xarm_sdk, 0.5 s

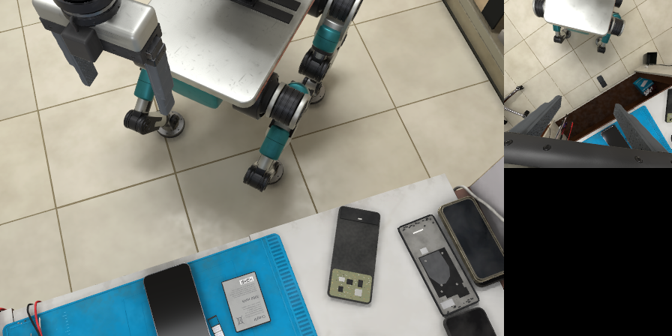R 528 123 212, 2 1 -100, -7 100 1, 109. Camera 780 444 814, -34 -18 -92, -45 89 0
arm.set_servo_cartesian([527.7, 122.7, 211.9, 179.4, 1.3, -176.0])
arm.set_gripper_position(724)

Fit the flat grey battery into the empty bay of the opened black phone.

arm.set_servo_cartesian([593.1, 233.0, 171.4, 178.4, 7.3, -159.6])
arm.set_gripper_position(644)
